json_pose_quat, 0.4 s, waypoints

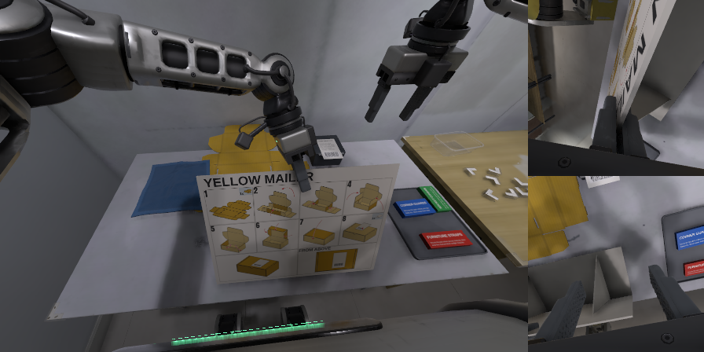R 438 -310 333, 0 0 -100, -1 -100 0, 70. L 331 -111 246, -47 -31 -83, 87 -1 -49, 3. Base. Head -5 50. Camera 116 -7 543, 63 -6 -77, -9 -100 0
{"right": {"position": [0.438, -0.310, 0.333], "rotation": [0.000, -1.000, 0.007, 0.000], "gripper": 0.070}, "left": {"position": [0.331, -0.111, 0.246], "rotation": [0.070, -0.651, -0.701, 0.284], "gripper": 0.003}, "base": [0.000, 0.000, 0.000], "head": [-0.092, 0.880]}

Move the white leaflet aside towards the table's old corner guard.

{"left": {"position": [0.331, -0.111, 0.250], "rotation": [0.072, -0.651, -0.700, 0.286], "gripper": 0.004}, "head": [-0.091, 0.878]}
